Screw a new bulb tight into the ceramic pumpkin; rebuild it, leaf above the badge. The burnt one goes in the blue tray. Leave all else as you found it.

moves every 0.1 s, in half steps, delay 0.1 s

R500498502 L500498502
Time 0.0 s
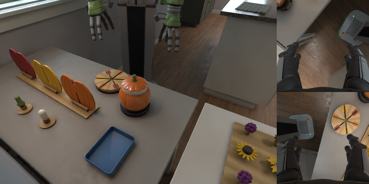C541 R455580458517598495471500404126t518426647i518574647m482574647r482426647e441541535 L537592445492599488481510598126t518574647i518426647m482426647r482574647e536549527

R500492502
R500482502 L500500502
R500476502
R500478502
R502484502
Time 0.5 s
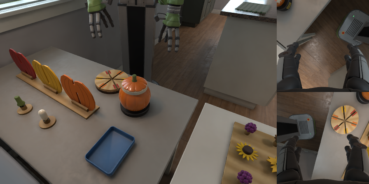C541 R455576458517598495471500404126t518426647i518574647m482574647r482426647e441539534 L537592445492599488481510598126t518574647i518426647m482426647r482574647e536549527

hold
R500498502
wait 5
R499498504
hold
hold
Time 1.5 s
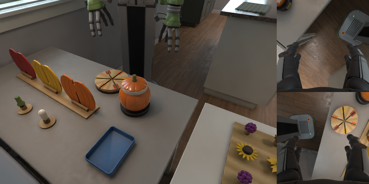C541 R455575459517598495471500404126t518426647i518574647m482574647r482426647e441538535 L537592445492599488481510598126t518574647i518426647m482426647r482574647e536549527

hold
B503502501
B509507503
B518514505
B527521508
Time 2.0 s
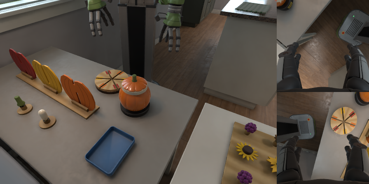C541 R457575456518598495472500404126t518426647i518574647m482574647r482426647e443538530 L539591443492599488480511597126t518574647i518426647m482426647r482574647e538549523

B535528511
B542533513
B547537514
B550539515
B551541516
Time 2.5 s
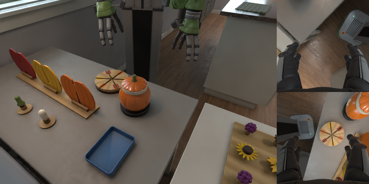C541 R475575426518598496477500403126t518426647i518574647m482574647r482426647e456538501 L558592417492599488475510596126t518574647i518426647m482426647r482574647e552549499

B551541516
B550540515
B548537514
B543534513
B537529511
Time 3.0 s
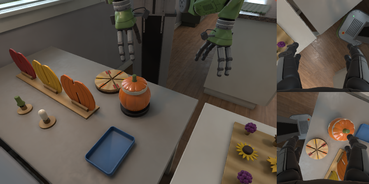C541 R497575395518598497482501402126t518426647i518574647m482574647r482426647e474538469 L580592390493599488470510595126t518574647i518426647m482426647r482574647e569549472

B529523509
B521516507
B512509504
hold
hold
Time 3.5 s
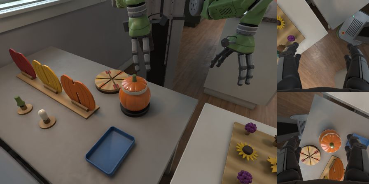C541 R505575383518598498484500401126t518426647i518574647m482574647r482426647e480538458 L588592381493599487468510594126t518574647i518426647m482426647r482574647e575549462

hold
R500500500
hold
hold
hold
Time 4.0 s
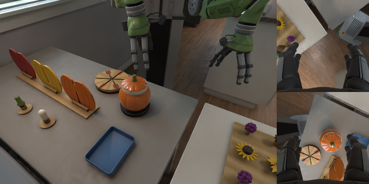C541 R505575384518598498484500401126t518426647i518574647m482574647r482426647e480538457 L588592381493599487468510594126t518574647i518426647m482426647r482574647e575549462

hold
hold
hold
Lt500503499i500497499m500497499r500503499
Lt500512493i500488494m500488494r500512494
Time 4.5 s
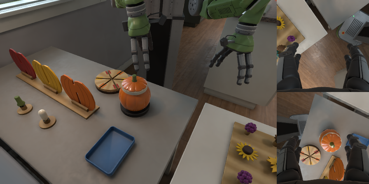C541 R505575384518598497484500401126t518426647i518574647m482574647r482426647e480538457 L588592382493599487468510594126t518575646i518425646m482425646r482575646e575549462

Lt500521486i500479487m500479487r500521487
Lt500523483i500476484m500476484r500524484
Lt500517487i500482487m500482487r500518487
Lt500507493
hold
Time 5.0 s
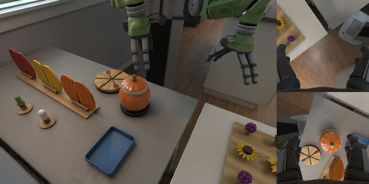C541 R505575384518598498484500401126t518426647i518574647m482574647r482426647e480538457 L588592381493599487468510594126t518601628i518399630m482399630r482601630e575549462

Lt500500499
Rt500502500i500499500m500499500r500501500 Lt500499501i500502501m500502501r500498501
R502502520493488502500t500507500i500493500m500493500r500507500 L487494494499500504500t500493506i500508505m500508505r500492505
R506504542482470505500t500512500i500488500m500488500r500512500 L470488482498500508500t500488510i500513509m500513509r500487509
R509508570469450511500t500511500i500489500m500489500r500511500 L448482473498500512500t500489509i500512508m500512508r500488508
R510512593461434517500t500509499i500490499m500490499r500510499 L429476465496500518500t500494504i500504502m500504502r500496502
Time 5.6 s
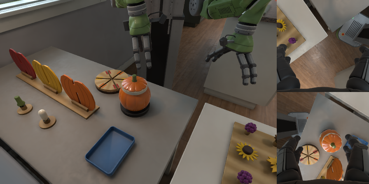C541 R506576389516598491500491400112t518436647i518564647m482564647r482436647e478540469 L583590378490599487467509594126t518592635i518407635m482407635r482593635e576548459

R513516603460422521500t500506500i500489500m500489500r500511500 L412478466496502520500t500496503i500502501m500502501r500498501
R515518599463412524500t500504500i500489500m500489500r500511500 L396482469497502522500t500499501i500505503m500505503r500495503
R518522583469408526500t500505500i500488500m500488500r500512500 L387490479497500524500t500501500i500501501m500501501r500499501
R521526567475408526500t500507500i500489500m500489500r500511500 L385502491497500524500t500499500i500501501m500501501r500499501
R525530554481406527500t500508500i500489500m500489500r500511500 L387514506497502522500
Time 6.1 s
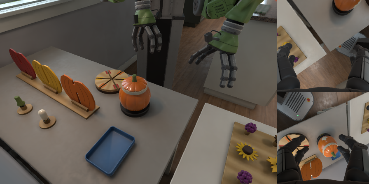C541 R510581414512594468572470438086t518446647i518548647m482548647r482452647e454537493 L557586371472595484466506594126t518588638i518413639m482413639r482587639e578547455

R529532547483406526500t500508500i500488500m500488500r500512500e462490494 L388524521500502521500e505518518
R540534538483406526500t500509500i500488500m500488500r500512500 L392524531496502526500
R549536530479408527500t500509500i500488500m500488500r500512500 L394516536494500534500
R555536518479412527500t500509500i500495500m500495500r500505500 L403508534490500537500
R556536507482420524500t500511500i500495500m500495500r500505500 L416504528490500537500
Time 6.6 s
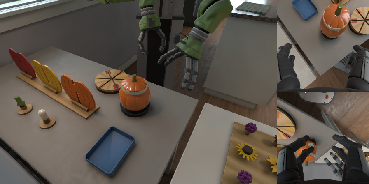C541 R520590424518592464597490522056t518459647i518531647m482531647r482469647e443538483 L526591377450585482467501594126t518586638i518413639m482413639r482587639e580551462

R549528503486436519500t500512500i500496500m500496500r500504500 L435500519490502530500
R535520503489456513500t500504499i500491498m500491498r500509498 L458498514493502523500
R519510500496476507500t500501500i500499500m500499500r500501500 L478498510496500513500
R508502501499492502500t500501500i500498500m500498500r500502500 L492500506
Rt500514497i500485495m500485495r500515495
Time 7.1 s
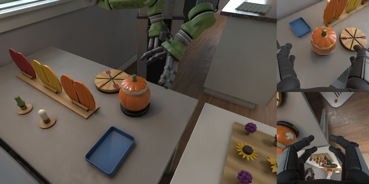C541 R529596424521591464579506561040t518469646i518525646m482525646r482475646e446541478 L513590381435572477467500594126t518587638i518413639m482413639r482587639e583552466

Rt500503500i500501500m500501500r500499500 L500500500
Rt500501501
hold
R500500500
hold
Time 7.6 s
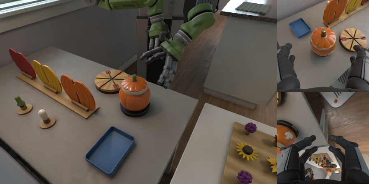C541 R529596424521591464579506561035t518474647i518525646m482525646r482475646e446541478 L512590381435572477467500594126t518587638i518413639m482413639r482587639e583552466

R500500500
hold
hold
L492518499
L480538496
L473550492
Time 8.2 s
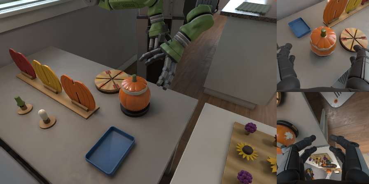C541 R529596424521591464579506561036t518474647i518526646m482526646r482474646e446541478 L510595380435572477467500594126t518587638i518413639m482413639r482587639e583553465

L471552491
L473546492
L477536495
L478532495
L479532493
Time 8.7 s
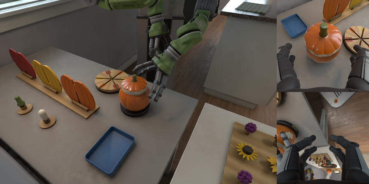C541 R529596424521591464579506561036t518474647i518526646m482526646r482474646e446541478 L503606378435572477467500594126t518587638i518413639m482413639r482587639e581555460

L477532493
L477532493
L479530493
L483524495
L490514497
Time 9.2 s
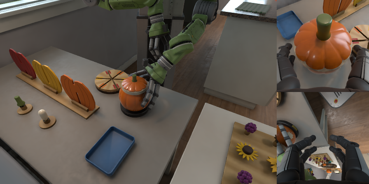C541 R529596424521591464579506561036t518474647i518526646m482526646r482474646e446541478 L497615376435572477467500594126t518587638i518413639m482413639r482587639e579557455

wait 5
L502498501
hold
hold
hold
Lt500497502i500507504m500507504r500493504
hold
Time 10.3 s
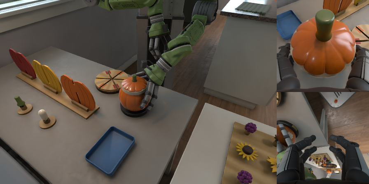C541 R529596424521591464579506561036t518474647i518526646m482526646r482474646e446541478 L497615376435572477467500594126t518586638i518413639m482413639r482587639e578557455

Lt500498502i500506504m500506504r500494504
Lt500498502i500504503m500504503r500496503
Lt500498502i500504503m500504503r500496503
Lt500496503i500506503m500506503r500494503
Lt500495503i500507503m500507503r500493503
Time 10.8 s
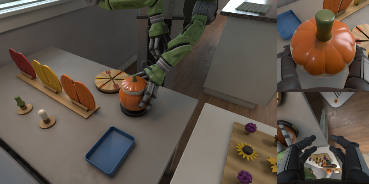C541 R529596424521591464579506561036t518474647i518526646m482526646r482474646e446541478 L497615376435572477467500594126t518583642i518421644m482421644r482579644e578557455

Lt500495503i500506502m500506502r500494502
Lt500496502i500504501m500504501r500496501
Lt500496502i500506500m500506500r500494500
Lt500496502m500505500r500495500
Lt500495501i500500501m500501500r500495500
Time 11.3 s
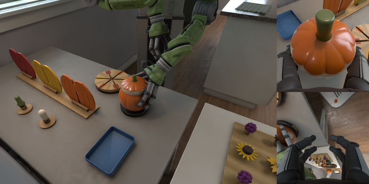C541 R529596424521591464579506561036t518474647i518526646m482526646r482474646e446541478 L497615376435572477467500594126t518575646i518429646m482430646r482570646e578557454

Lt500495501i500499501m500499501r500500501
Lt500498500i500505501m500504501r500497501
Lt500492503i500520504m500521504r500482504
Lt500481505i500535504m500534504r500467504
Lt500473505i500544503m500542502r500457502
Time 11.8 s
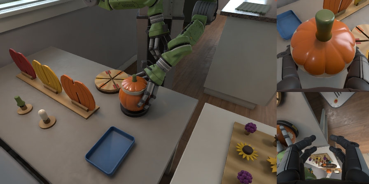C541 R529596424521591464579506561036t518474647i518526646m482526646r482474646e446541478 L497615376435572477467500594125t518571647i518430646m482432647r482568647e578557455

hold
hold
Lr500459502
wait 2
L499486502
L499472502
L500450500
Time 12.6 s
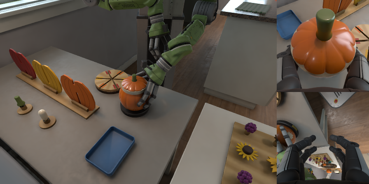C541 R529596424521591464579506561036t518474647i518526646m482526646r482474646e446541478 L497613376435572477467500594123t519569647i518430646m482433647r482567647e579557455

R500498500500502500500 L502434501
R493498489503516497500e506508508 L502418501
R481496475507534492500e513522519 L504410499e501492503
R467494458509556486500 L523416486e497490497
R456492446510574482500 L547430471
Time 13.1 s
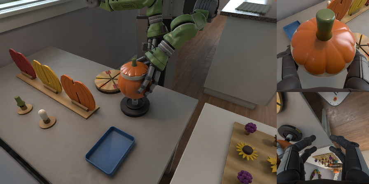C541 R525595418518591463591498541036t518474647i518526646m482526646r482474646e449544482 L499594375435572477467500594123t519570647i518430646m482433647r482567647e579554456

R451494436510588480500 L576450451
R448498431511592478500 L597472439
R447500429509594478500 L608488431
R445504430509594478500 L610498430
R445508430512596476500 L603506434t499476505i500544503
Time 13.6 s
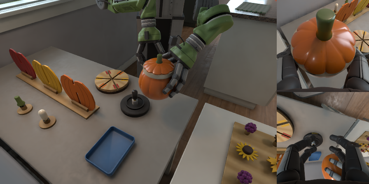C541 R510595400506593463588478458036t518474647i518526646m482526646r482474646e463548486 L524587359434572478467500595123t519570647i518430646m482433647r482567647e577552449

R445510430515596478500 L592510443
R445514430524594478500 L568510459
R447516431529592480500 L544506474
R451514436534586486500 L523500488
R456514446535574490500
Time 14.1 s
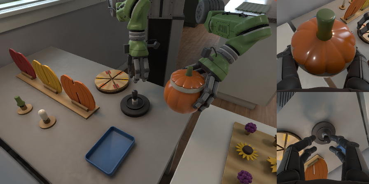C541 R496599381499599485519485403036t518474647i518526646m482526646r482474646e479552465 L540590349434572478467499594123t519569647i518430646m482433647r482567647e578552440

R468510461527554494500
R480506477518534497500
R490502491508516501500
hold
hold
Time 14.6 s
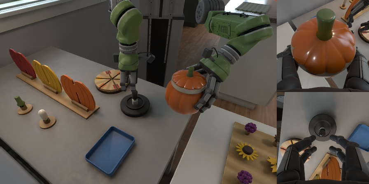C541 R491601375500600500489500401036t518474647i518526646m482526646r482474646e481551451 L540590349435572477467500594123t519569648i518430646m482433647r482567647e578552440

hold
hold
hold
R499500504 L499496502
hold
L499496504
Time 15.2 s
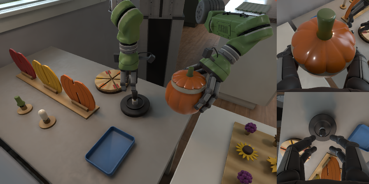C541 R491601375500600500490500401036t518474647i518526646m482526646r482474646e481551451 L540590349435572477467500594122t519569648i518431646m482433647r482567647e578552440

hold
hold
Lt498477504i501545502m501541502r501458502
R499508502
R499522502
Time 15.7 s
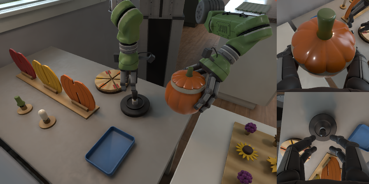C541 R491602376500600500490500400036t518474647i518526646m482526646r482474646e481551451 L539590349435572477467500594122t519569648i518430646m482433647r482567647e578552440

R499532502
R499536502 Li501545503m501541503r501458502
R499534502 Li501545503m501541503r501458502
R501532503 Lt499477504i501545502m501541502r501458502
R499524502 Li501545502m501541502r501458502
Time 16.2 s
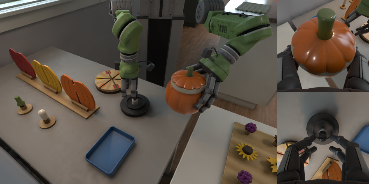C541 R491612375500600500490500400036t518474647i518526646m482526646r482474646e481554452 L539590349435572477467500594123t519569647i518431646m482432647r482567647e578552440

R499512502 Li501545503m501541503r501458502
Li501545503m501541503r501458502
Li501545503m501541503r501458502
Li501545502m501541502r501458502
Li501545502m501541502r501458502
Rt500504499i500498500m500498500r500502500 Li501545502m501541502r501458502
Rt500509499i500492500m500492500r500508500 Li501545502m501541502r501458502
R499498502500498500500t500513500i500489500m500489500r500512500 Lt498478504i502545502m502541502r502458502
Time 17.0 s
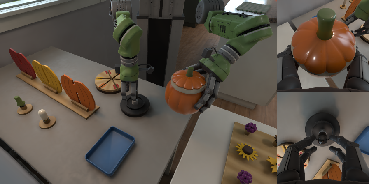C541 R491613375500600500490500400034t518476647i518525646m482525646r482475646e481554452 L540590349435572477467500594123t519569647i518431646m482432647r482567647e578552440

R499498502500496500500i500488500m500488500r500512500 Li502545502m502541502r502458502
R499498502500494500500t500500499i500499499m500499499r500501499 Li502545502m502541502r502458502
R500500500500494500500t500506496i500490495m500492496r500507496 Li502545502m502541502r502458502
R500500500500494500500t500513493i500480490m500485492r500515492 Li502545502m502541502r502458502
R500498500498490499500t500516492i500477489m500481490r500519490 Li502545502m502541502r502458502
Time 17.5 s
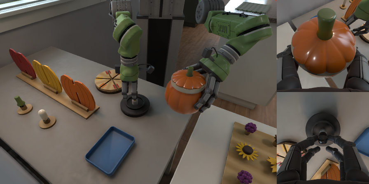C541 R491613375500600500494500400020t518482646i518518646m482513644r482487644e481554452 L540590349435572477467500594123t519569647i518431646m482433647r482567647e578552440

R500496500498482499500t500518493i500476490m500484493r500516493e501506498 Li502545502m502541502r502458502e501498498
R499496496500462500500t500519493i500476490 Li502545503m502541503r502458502
R501496492500442500500m500489496 Li502545502m502541502r502458502
R504496489500418500500i500475489m500489495 Li502545502m502541502r502458502
R506496487498398499500 Li502545503m502540503r502458502
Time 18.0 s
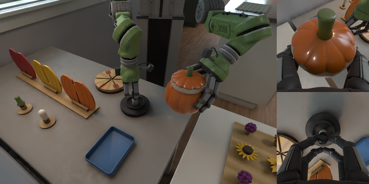C541 R491613374500600500529500404019t519483646i518518646m482506642r482494642e481554450 L540590349435572477467500594123t519569647i518431646m482433647r482567647e578552440

R510496488499390497500t499515493i500479491m500492496r500508496 Li502545502m502540502r502458502
R514498490500390500500t499517492i500476490m500490495r500510495 Li502545502m502540502r502458502
R515496492500392500500t499518492i500475489m500489494r500511494 Li502545503m502540503r502458502
R516496497500390500500 Li502545502m502540502r502458502
R517496499498390499500 Li502545503m502540503r502458502
